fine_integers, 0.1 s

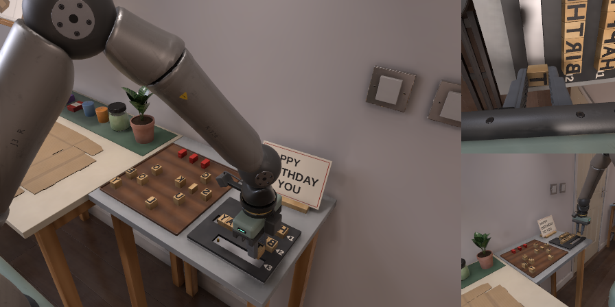R 474 -237 61, 8 0 -100, 100 0 8, 25. Base. Camera 15 -483 645, 68 48 -56, 58 -81 2
47351,-23683,6146,21815,21810,833,2491,0,0,0

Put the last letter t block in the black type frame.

47371,-23912,5976,21780,21783,836,0,2,-21,0
